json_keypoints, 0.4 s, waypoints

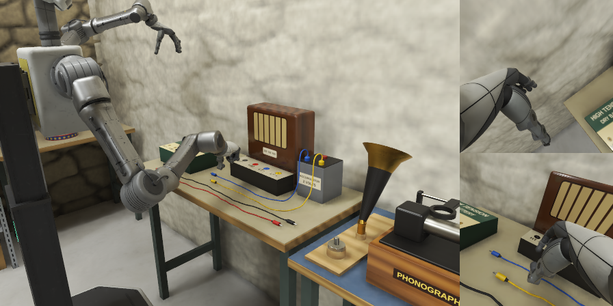R 589 -207 94, 18 39 -90, 94 19 27, 13, tips 16 30 122, 18 72 124, 7 47 80, -11 43 71. L 645 361 527, 0 0 -100, -100 0 0, 104, tips 9 10 133, 25 -112 135, 7 -113 135, -11 -113 131. Base. Camera -184 -1406 610, 52 79 -31, 82 -56 -5
{"right": {"points": [567.3, -254.7, 202.2, 573.2, -210.4, 89.5, 604.6, -204.1, 98.6], "thumb": [16.3, 29.9, 122.4], "index": [17.9, 71.7, 123.5], "middle": [6.6, 47.0, 80.5], "ring": [-10.7, 43.3, 71.2]}, "left": {"points": [645.8, 361.4, 647.1, 583.6, 361.2, 527.3, 707.3, 361.3, 526.9], "thumb": [8.8, 9.9, 133.1], "index": [24.9, -112.5, 134.8], "middle": [6.5, -112.6, 135.3], "ring": [-11.4, -113.3, 131.3]}, "base": [0.0, 0.0, 0.000]}

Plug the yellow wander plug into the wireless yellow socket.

{"right": {"points": [566.8, -242.3, 135.4, 545.1, -184.4, 31.2, 577.7, -181.3, 31.3], "thumb": [16.1, 30.3, 122.5], "index": [17.0, 71.8, 123.8], "middle": [6.5, 46.7, 80.4], "ring": [-10.6, 43.3, 71.1]}, "left": {"points": [644.3, 360.3, 647.8, 582.2, 360.3, 528.0, 705.9, 360.5, 527.7]}, "base": [-0.1, -0.1, 0.000]}
